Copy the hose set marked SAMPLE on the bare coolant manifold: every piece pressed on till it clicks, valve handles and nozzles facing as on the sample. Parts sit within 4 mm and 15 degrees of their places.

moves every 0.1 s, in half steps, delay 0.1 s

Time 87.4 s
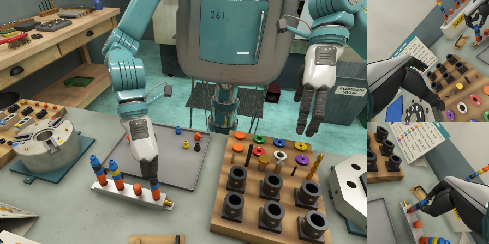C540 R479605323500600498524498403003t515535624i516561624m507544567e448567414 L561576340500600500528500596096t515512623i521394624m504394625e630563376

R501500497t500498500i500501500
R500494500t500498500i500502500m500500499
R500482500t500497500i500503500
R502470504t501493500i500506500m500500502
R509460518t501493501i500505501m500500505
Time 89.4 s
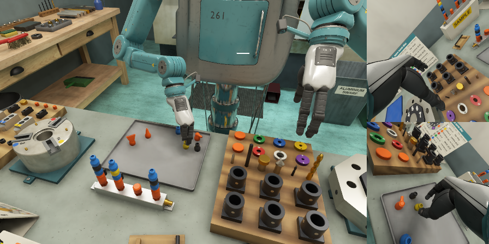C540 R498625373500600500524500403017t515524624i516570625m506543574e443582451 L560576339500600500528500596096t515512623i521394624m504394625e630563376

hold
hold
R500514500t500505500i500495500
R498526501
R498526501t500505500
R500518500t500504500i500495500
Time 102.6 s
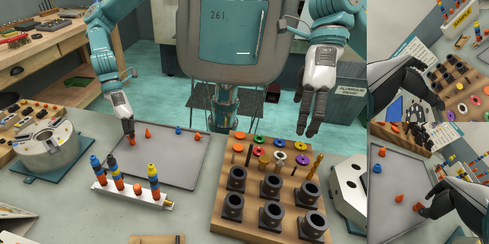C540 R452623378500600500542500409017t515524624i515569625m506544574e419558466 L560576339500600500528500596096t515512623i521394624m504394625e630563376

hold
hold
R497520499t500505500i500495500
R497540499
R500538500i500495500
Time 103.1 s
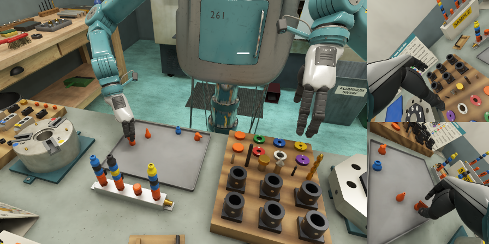C540 R452626378500600500542500409014t515526624i515567626m506544574e419560466 L560576339500600500528500596096t515512623i521394624m504394625e630563376

R500522500t500504500i500495500
R500510500t499504500i500495500
Rt500504500i501495500
Rt500504500i501494500
Rt500504500i501494500
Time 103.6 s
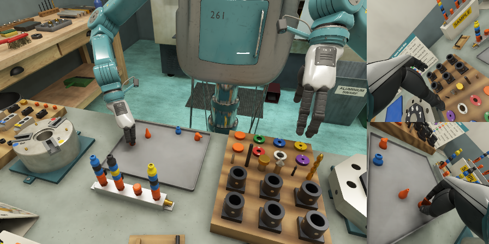C540 R452631378500600500542500409004t515532624i516560626m506544575e421562465 L560576339500600500528500596096t515512623i521394624m504394625e630563376

Rt500500499i500499500
Rt500505499i500495498m500500499
Rt501506498i501494497m500500497
R500498500t501507499i501493498
R500486500t501507498m500500497
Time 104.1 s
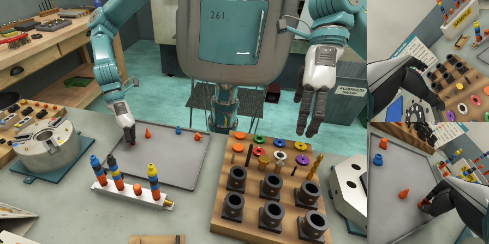C540 R452631378500600500542500409001t515534624i516556625m506544574e421562465 L560576339500600500528500596096t515512623i521394624m504394625e630563376

R501470497m500500497
R506448488500504500500t500508498i501494498m500500497
R510430475500510500500t500508498i501492498m500500497
R524418449500520500500t501509497i502491497m500500497
R536416426500528500500t501511497i502490496m500500497
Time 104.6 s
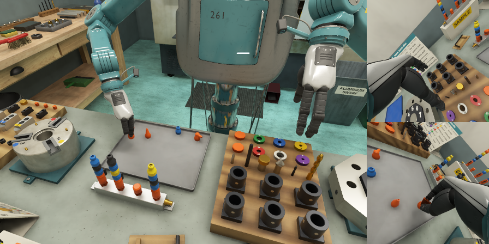C540 R454618374500600500537500407000t515536624i516556625m507544568e420560464 L560576339500600500528500596096t515512623i521394624m504394625e630563376

R544424411500532500500t501507498i501493498m500500497
R547432403500532500500t501506499i500495499
R551440398500534500500
R552446396498534501500i501494498
R551452394498536501500
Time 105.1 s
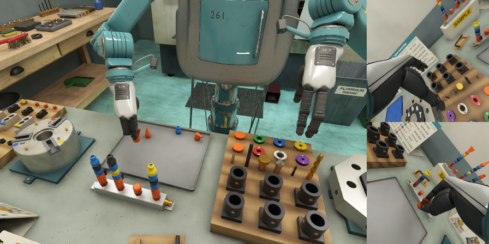C540 R466599349500600501508501400000t515536624i516556626m507544565e431569439 L560576339500600500527500596096t515512623i521394624m504394625e630563376

R550458395500536500500t501508497i501492497m500501499
R545466408500534500500t501510497i501491497
R538476427498532501500t501511496i501490496m500501498
R525490450498524501500t502512496i502489496
R515500471498516501500t502513496i502488495
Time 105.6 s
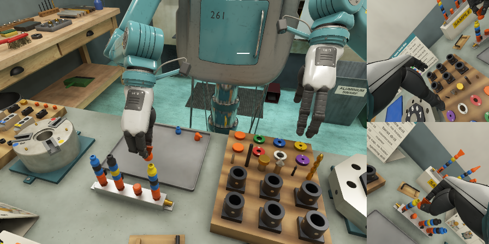C540 R478590325500600500477501403000t515536624i516555625m507545564e450566412 L560576339500600500527500596096t515512623i521394624m504394625e630563376

R505502487498508501500t502511496i502490496
Rt501507498i501494498
Rt501505498i501495498
Rm500499501
R500504500
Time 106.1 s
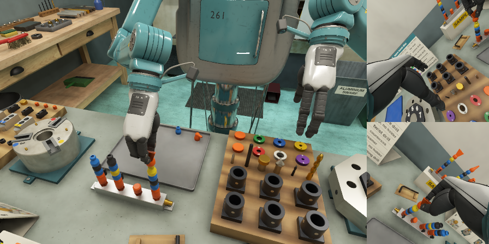C540 R479590323500600500472500404000t515535624i516556625m507545563e454565408 L560576339500600500528500596096t515512623i521394624m504394625e630563376

R498514501m500499502
R498526501
R497530504
R497528504
R498530505
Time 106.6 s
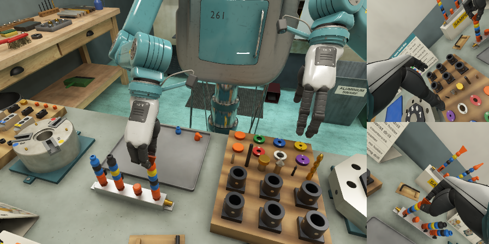C540 R479594323500600499472499404000t515535624i516555625m507544565e454567410 L560576339500600500528500596096t515512623i521394624m504394625e630563376

R497540508t501508498i501494498
R496540506i501492498m500501499
R496538506t501510498i502491497m500501498
Rt501511497i502489496
Rt501512497i502488496
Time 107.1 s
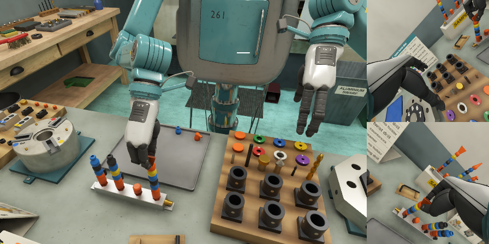C540 R478595323500600497472497404000t515535624i516555625m507545564e454568411 L561576340500600500528500596096t515512623i521394624m504394625e630563376

R498536505t501510497i501491497
R499524503t500503499i500497499
R500512500t500499500i500501500
R500504500t500498500m500500501
R500496500t500498500i500502500
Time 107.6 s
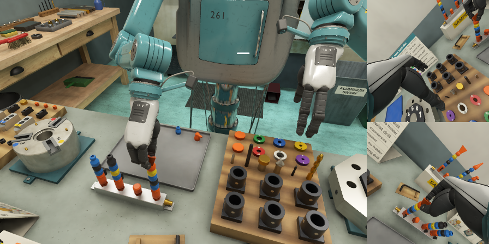C540 R479595323500600499472499404001t515534624i516556625m507545563e454567410 L560576339500600500528500596096t515512623i521394624m504394625e630563376

R500484500t500498500i500503500
R501470502t500494500i499508500m500499501
R508452516500504500500t500489500i499513500m500498504e491486491
R516444534500510500500t500492500m500499503
R532468567500520500500t500495500m500498505
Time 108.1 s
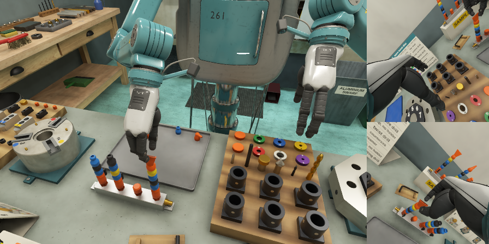C540 R480587325500600500470500405013t515526624i516565625m507544566e454565409 L560576339500600500528500596096t515512623i521394624m504394625e630563376

R547500595502530499500m499500506
R553530608502532499500i499501501m499500506
R551544604501530502500i500501501
R544548588503524501500
R537546573502520499500
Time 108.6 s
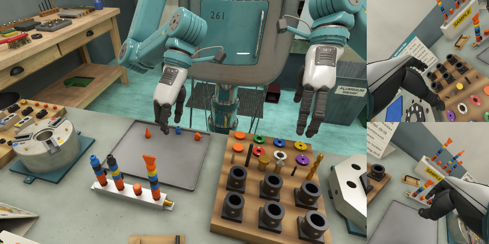C540 R491590350500600499447499415019t515523624i515571626m506543573e458575417 L560576339500600500528500596096t515512623i521394624m504394625e630563376

R533546566502518499500e551550556
R538556575500522500500e579562582
R543568586501526502500e585558599
R542578589501528502500e569544600
R539582583500528500500
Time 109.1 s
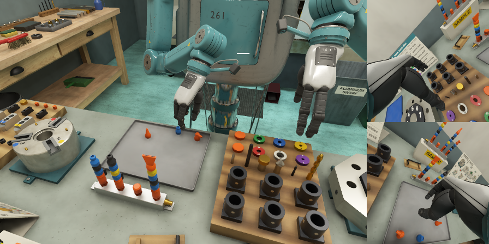C540 R502606370500600499431500428019t515523624i516571626m506543574e473588435 L560576339500600500528500596096t515512623i521394624m504394625e630563376

R531580565500524500500
R521572543500520500500
R511556523502512499500
R506538508
R500518500
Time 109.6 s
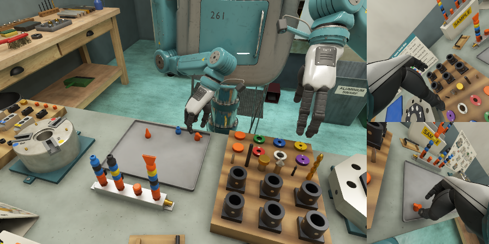C540 R508624383500600500419500441019t515523624i516571626m506543574e482593452 L560576339500600500528500596096t515512623i521394624m504394625e630563376

R500506500
hold
R500500500
R500502500t500501500i499496499
R500514500t500504500i499493499
R501526502i500494500
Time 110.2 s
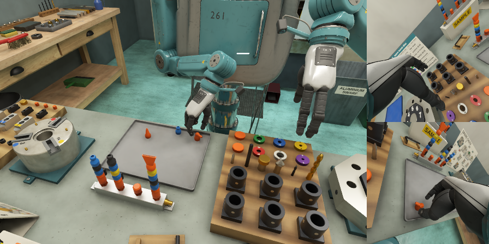C540 R508626383500600500420500441018t515524624i515570625m506543574e482593453 L560576339500600500528500596096t515512623i521394624m504394625e630563376

R499526503i500495500
R498518501t500503500i500495500
R500510500i500494500
Rt500503500
Rt500503500i501494500
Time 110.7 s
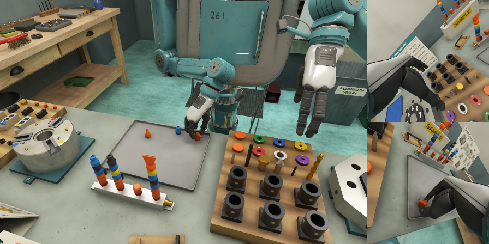C540 R508631383500600500419500441009t515528624i515561626m506543574e482593454 L560576339500600500528500596096t515512623i521394624m504394625e630563376

R500500500t500503501i501494500
Rt500501500i500497499
Rt501506498i501493497m500500499
Rt501512496i502489495m501500497
R500500500t501515495i502487495
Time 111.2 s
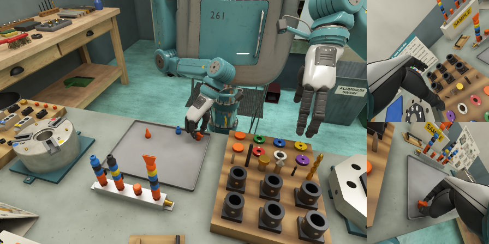C540 R508631383500600500420500441006t515529624i516557625m506543573e482593454 L560576339500600500528500596096t515512623i521394624m504394625e630563376

R499488498m500500497e496498491
R496472497t502514496m500500497
R487454491500490500500m500500497
R474440482501476502500i502487495m500500497
R449432462501456502500
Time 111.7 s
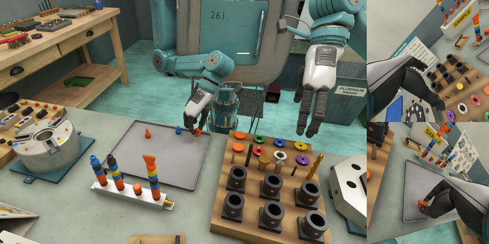C540 R507625382501600500421500438005t515530624i516557625m506544569e480593453 L560576339500600500528500596096t515512623i521394624m504394625e630563376

R428434446500436500500m500500497e393480466
R414442435500426500500e372466468
R410448432500426500500e373452474
R409454430500426500500m500500497
R407460429500426500500
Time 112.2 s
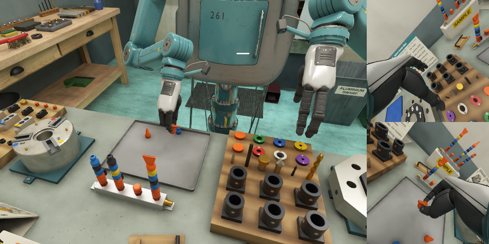C540 R485608366499600500472500404005t515530624i516557625m507544566e453586445 L560576339500600500528500596096t515512623i521394624m504394625e630563376

R404466428501426497500
R404468428501426497500m500501499
R404470428501426497500
R405474430499424498500
R415478436499426498500
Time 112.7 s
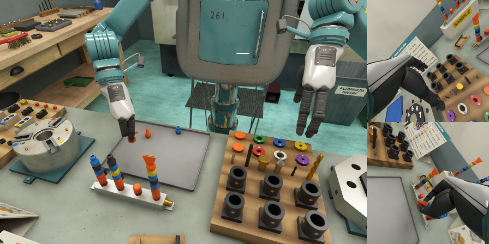C540 R460599347499600501540501408005t515530624i516557625m507545563e429566437 L560576339500600500528500596096t515512623i521394624m504394625e630563376

R426482442500428500500
R443488454500434500500
R458492467498444501500
R473498480498460501500
R483504488500476500500
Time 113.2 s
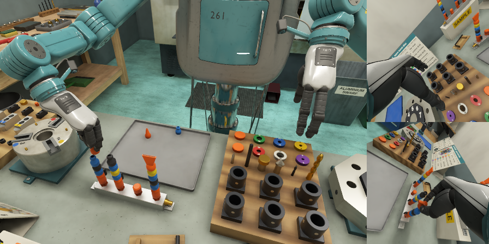C540 R444594335500600500584500446005t515530624i516557625m507545563e431552416 L560576339500600500528500596096t515512623i521394624m504394625e630563376

R491506495500488500500
hold
hold
R502506499501508502500
R504512498501514502500
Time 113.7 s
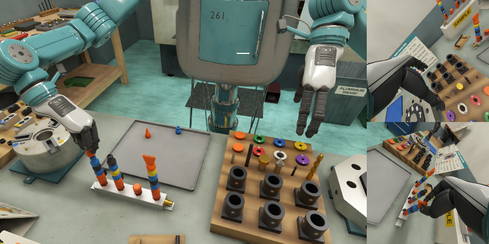C540 R442595334500600500588500452005t515530624i516557625m507545563e434549411 L560576339500600500528500596096t515512623i521394624m504394625e630563376

R502516499500510500500
R500518500
R500524500
R499526503
R499530507
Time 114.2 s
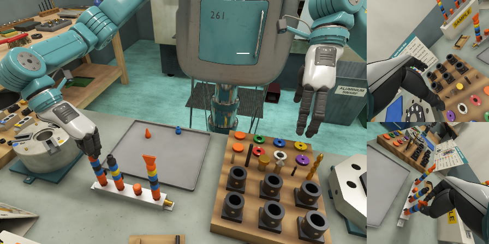C540 R442599333500600500585499447005t515530624i516557625m507545563e434551412 L560576339500600500528500596096t515512623i521394624m504394625e630563376

R499542507
R499542507
hold
hold
hold
R497522504t501507498i501493498
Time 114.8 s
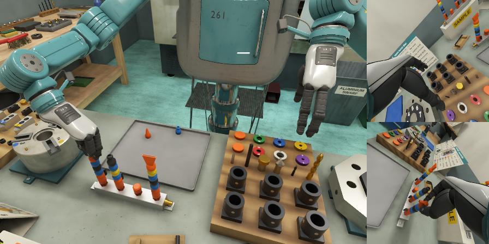C540 R443600333500600498585499447006t515530624i516557625m507545563e434552413 L561576339500600500528500596096t515512623i521394624m504394625e630563376

R498508501t500501500i500499500
R500500500t500499500i500501500
R500494500t500499500i500502500
R502484504t500498500i500502500
R509476509t500498500i500503500
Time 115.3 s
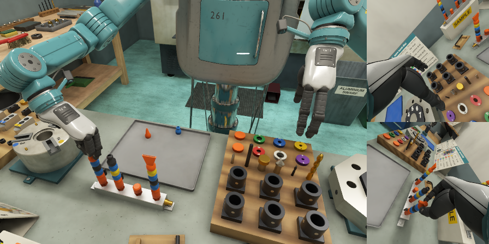C540 R442600333500600500585500447009t515528624i516558625m507545563e434551412 L560576339500600500528500596096t515512623i521394624m504394625e630564376

R524480528t500495500i499509500m500499504
R542490551t500497500i499509500
R559504574i499508500m500499508
R572516586
R576526590t501500501
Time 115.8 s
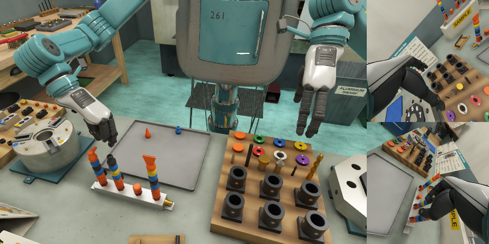C540 R451596344500600500585500447017t514524624i515568625m507544567e429557424 L560576339500600500528500596096t515512623i521394624m504394625e630563376

R576530590m500500502
R575536588m500500502
R574538587
R572542587502498499500m499500502
R572546587
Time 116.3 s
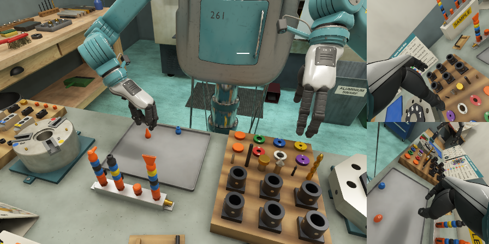C540 R469604365500600500585500447018t515524625i515570625m507543572e426565444 L560576339500600500528500596096t515512623i521394624m504394625e630563376

R571552584500498500500
R565554577
R552556564
R538554544
R520544524
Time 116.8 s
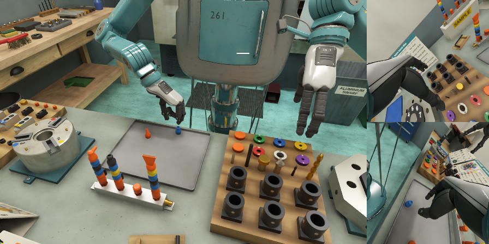C540 R489618388499600500585500448017t515524625i515570625m506543574e428571459 L560576339500600500528500596096t515512623i521394624m504394625e630563376

R507532510
R501516502
R500506500
hold
R500500500
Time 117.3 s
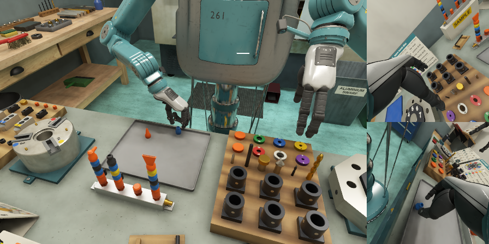C540 R491625392500600500585500448017t515524625i515570625m506543574e431573461 L560576339500600500528500596096t515512623i521394624m504394625e630563376

R500502500t500504500i500499501
R500514500t500506500i500497501
R500526500t500506499i500496500
R500526500t500506500i500493500
R500518500t500505500i500493500
R499510498
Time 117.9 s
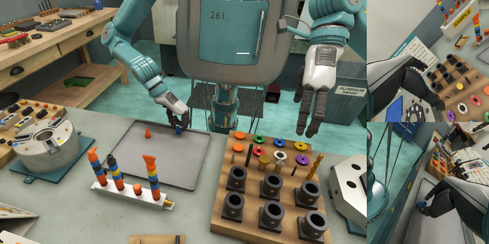C540 R491630392500600500585500448010t515530624i515566626m506543574e432574462 L560576339500600500528500596096t515512623i521394624m504394625e630563376

Rt500504500i501493500
Rt500505500i501493500
Rt499501499i500497499
Rt500507497i501493497
R498500501t501513495i502488495m501500497
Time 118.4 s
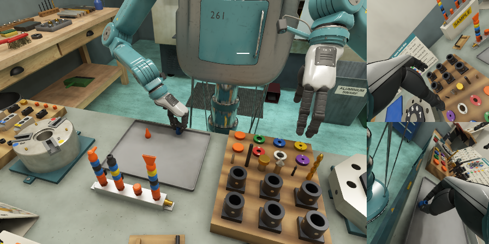C540 R491631391500600500585500448003t515534625i516559627m506543574e432574462 L560576339500600500528500596096t515512623i521394624m504394625e630563376

R500488500t502517494i503485494
R499472498
R492450488m500500497
R486434476500504500500m500500497
R473426453502510499500m500500497
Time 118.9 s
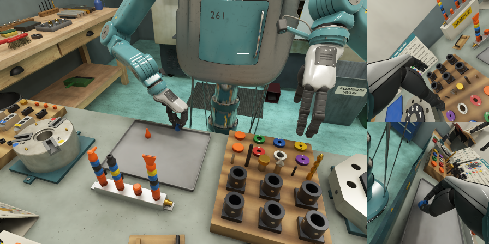C540 R491625391499600500585500448001t515535624i517558625m507543571e430573461 L560576339500600500528500596096t515512623i521394624m504394625e630563376

R459424433502514499500m500500497
R450432418500514500500
R446440410500516500500m500500497
R445448407500516500500
R444452405500516500500m500500497
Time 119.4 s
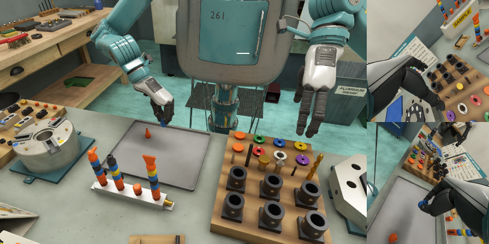C540 R480606372500600500579500438001t515535624i517558625m507543566e427568448 L560576339500600500528500596096t515512623i521394624m504394625e630563376

R443456403498516501500
R442460401498516501500
R442464401500518500500t502515495m500501499
R443468403500518500500
R449474416498518501500
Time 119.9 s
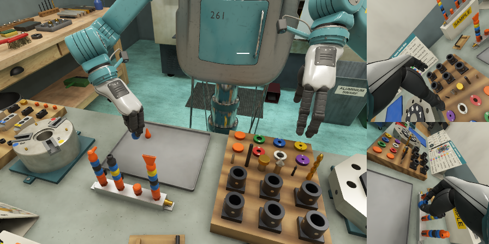C540 R464595346500600501568500427001t515535624i517558625m507544563e430562429 L560576339500600500528500596096t515512623i521394624m504394625e630563376

R459482433498516501500
R471492454498512501500
R483500473499508503500
R491502486499506503500
R498502496
